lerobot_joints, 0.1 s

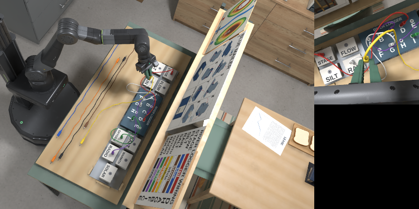R joints -27 37 45 -16 82 45, 686 178 210, 36 -12 -93, -32 -95 0, 11. Torso joints 305. Base. Camera 859 -644 1667, -4 43 -90, 90 41 16
{"j1.pos": -26.7, "j2.pos": 36.6, "j3.pos": 45.4, "j4.pos": -15.5, "j5.pos": 82.1, "j6.pos": 45.3, "grip.pos": 10, "t1.pos": 304.9, "forward.pos": 0.0, "left.pos": 0.0, "turn_left.pos": 0.0}

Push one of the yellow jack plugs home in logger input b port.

{"j1.pos": -22.2, "j2.pos": 33.9, "j3.pos": 54.7, "j4.pos": -15.8, "j5.pos": 65.8, "j6.pos": 33.6, "grip.pos": 0, "t1.pos": 304.8, "forward.pos": 0.0, "left.pos": 0.0, "turn_left.pos": 0.0}
